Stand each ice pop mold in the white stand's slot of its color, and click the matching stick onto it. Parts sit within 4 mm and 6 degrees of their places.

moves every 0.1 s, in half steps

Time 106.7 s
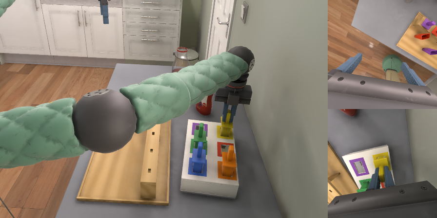C534 R560645453499600499599501487012e474580360 L444593552500600500525500403110e332571600

R496472498
R496464498
R495472497
hold
hold
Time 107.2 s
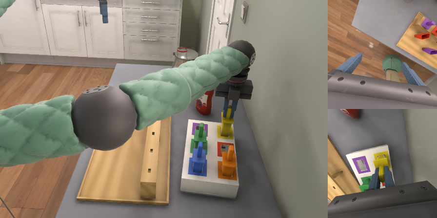C534 R559640453500600500599500487012e473577358 L443592552500600500525500403110e331571600

hold
hold
hold
hold
hold
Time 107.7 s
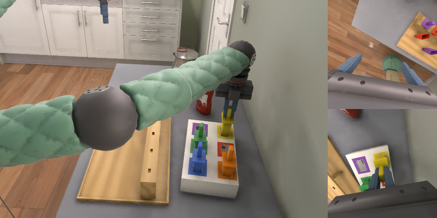C534 R560641453500600500599500487012e473577358 L443593552500600500525500403110e331571600

R497506496500502500500
R497518496
R499524497
R499518497
R497508496
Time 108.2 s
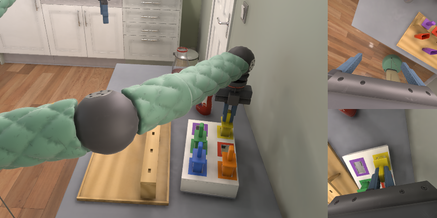C534 R560645453499600499599501486012e474579358 L443593552500600500525500403110e331571600

hold
R497500496
hold
R499500497500500500513
hold
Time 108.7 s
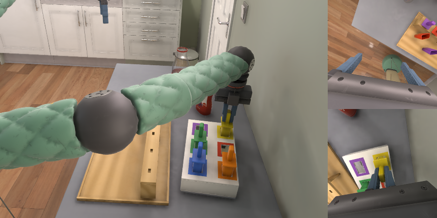C534 R560645453500600499599500486024e474579358 L443593552500600500525500403110e331571600

hold
hold
R496492498
R496480498
R497464496
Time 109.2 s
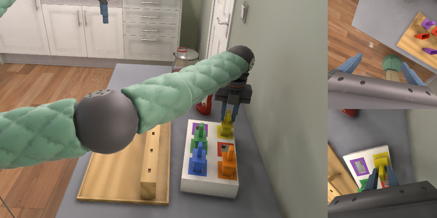C534 R560643453500600499599500486025e474579358 L443593552500600500525500403110e331571600

R497444496
R494434499
R479442509
R459460522500496500500
R432474539500488500500e494482520
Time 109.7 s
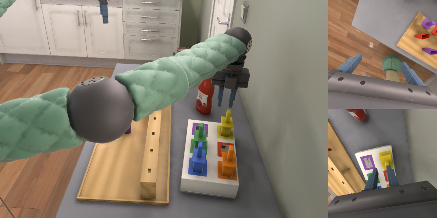C534 R556632455500600499599500487025e472573358 L443593552500600500525500403110e331571600

R412482551500478500521
R401486561500468500500
R399494560500464500500
R399496560502462501500
R400496558501462503500
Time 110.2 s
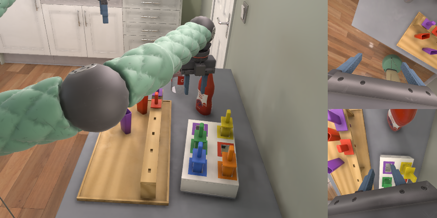C534 R529629472500600500598500517046e470567358 L443593552500600500525500403110e331571600

R399498560501462503500
R401496561500462500500e499502540
R401500561500462500500e497500544
R398500562502460501500e498504546
R399510560502462501500e502512548
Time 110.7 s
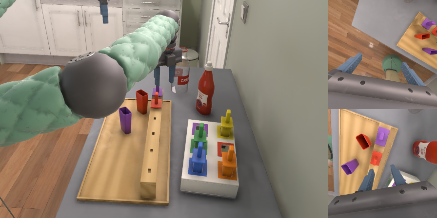C534 R503630488500600500586500550046e469564364 L443593552500600500525500403110e331571600

R403518556502464501500e503518551
R413534550500472500500
R426548543500480500500
R452548527
R476542512501496503500
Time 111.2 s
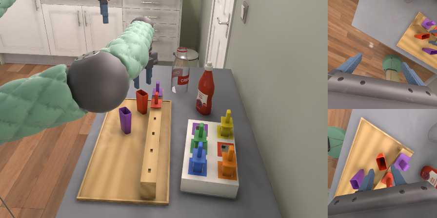C534 R485639498501600499576500565046e469567373 L443593552500600500525500403110e331571600

R493526501
R496512498
hold
hold
hold
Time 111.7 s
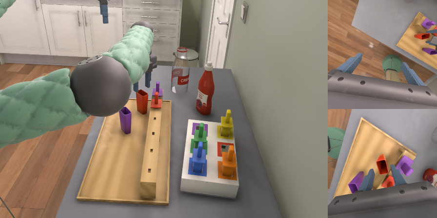C534 R484643499499600500575501566046e470570374 L443593552500600500525500403110e331571600

hold
R500506496
R500516496
R499526497501500498500
R499530497
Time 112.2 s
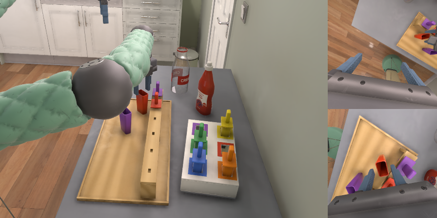C534 R484647499500600500575500566046e470571374 L443593552500600500525500403110e331571600

R497530496
R497522496500500500482
R496510498
R498502499
hold
hold
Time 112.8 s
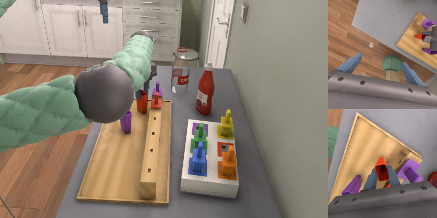C534 R484652499500600500575500566030e471574374 L443593552500600500525500403110e331571600

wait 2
R499484497e498498512
R499466497
R497432496
R497410496
R500392496
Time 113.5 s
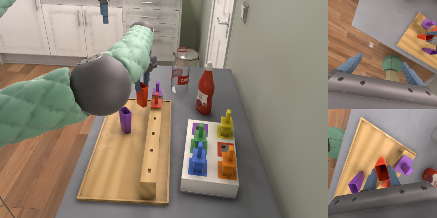C534 R484641499500600500575500566030e469568373 L443593552500600500525500403110e331571600

R505388491500502500500e485460508
R519396476500508500500e486462497
R536406460500514500500
R556426441500520500500
R566446429500524500500
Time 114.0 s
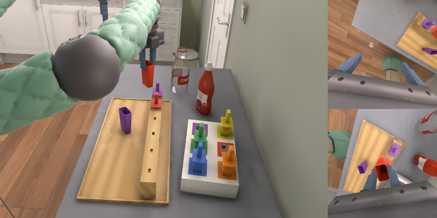C534 R492616492500600500581500559030e466557367 L443593552500600500525500403110e331571600

R575466422500528500500
R575482422500528500500e502504465
R578490419500530500500
R578492419500530500500
R577496418500530500500
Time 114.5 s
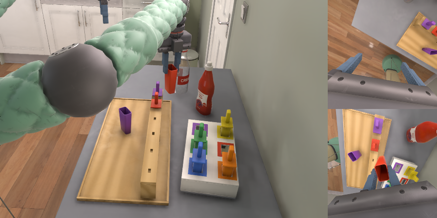C534 R512611472500600500593500536030e466557353 L443593552500600500525500403110e331571600

R577496418501530498500
R579498417499530497500
R579498417498530499500e504514484
R577500418500528500500e507516490
R577500418500528500500e507520490
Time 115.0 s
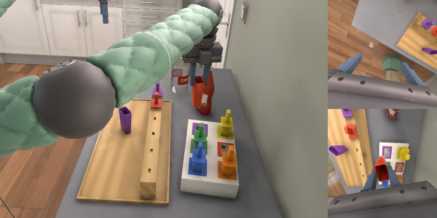C534 R533612452500600500599500510030e467559343 L443593552500600500525500403110e331571600

R579508417500530500500e510528494
R577518421501528498500e513530500
R570536426499524497500
R561552435498516499500
R543572452500510500500
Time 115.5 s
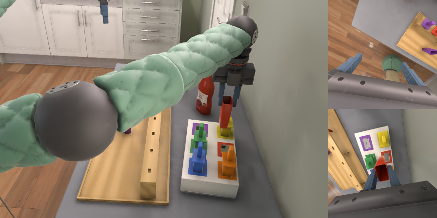C534 R553619433500600500599500488030e468565337 L443593552500600500525500403110e331571600

R523580474
R507570486501502498500
R498544495
R496522498
R496508498
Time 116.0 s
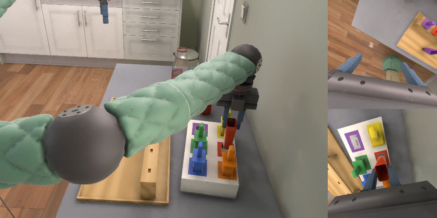C534 R556635430500600500599500486030e470572335 L443593552500600500525500403110e331571600

hold
R499498497
hold
hold
R497504496
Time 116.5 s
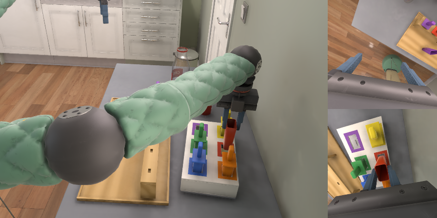C534 R556635430500600500599500486030e471573335 L443593552500600500525500403110e331571600

R497516496
R499534497499498502500
R498546499e512530524
R498556499e511532522
R497558496e511534517
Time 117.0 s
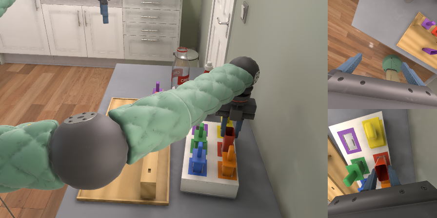C534 R557645430499600500599501487030e472576335 L443593552500600500525500403110e331571600

R497548496
R497526496
R496508498
hold
hold
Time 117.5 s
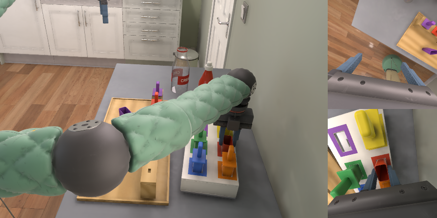C534 R556652430500600500599500487030e473579335 L443593552500600500525500403110e331571600

hold
R499502497500500500512
hold
hold
hold
R499494497
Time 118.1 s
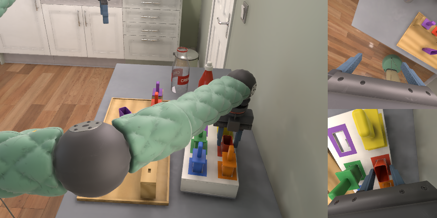C534 R556653430499600500599500487042e473580335 L443593552500600500525500403110e331571600

R497480496
R497464496
R496436498
R496418500
R484414505
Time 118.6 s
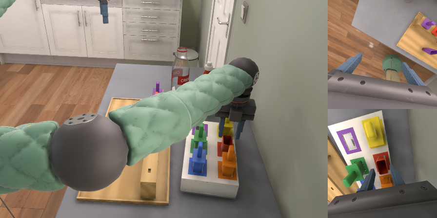C534 R556642430500600500599500487042e471575335 L443593552500600500525500403110e331571600

R467428512500496500505
R438444524500490500500
R414460534500484500500e492474503
R399474542500478500500
R395484545500474500500
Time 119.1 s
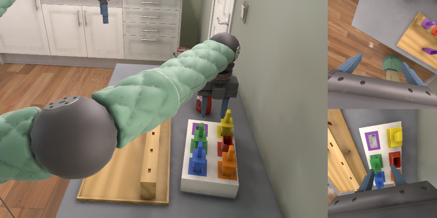C534 R540629437500600500600500497047e468566332 L443593552500600500525500403110e331571600

R395492545502472501500
R395496545501472503500
R396498543501472503500e501494516
R395498545500470500500
R393496546500470500500
